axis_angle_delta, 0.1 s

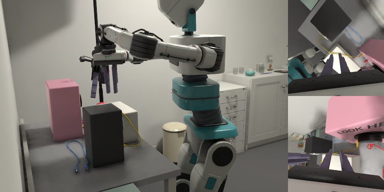R 540 -73 219, 13 69 -72, 14 -73 -67, 31. L 446 85 263, -3 -1 -100, 95 -32 -3, 23. Base. Camera 444 1314 520, -11 -97 -23, -99 12 -3

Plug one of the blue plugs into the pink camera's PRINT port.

right position: 0.5 4.0 -0.3; rotation: 0.99 -0.10 0.00 12.2
left position: 3.6 3.6 0.9; rotation: -0.09 0.15 0.98 8.1
base: 0.0 0.0 0.0
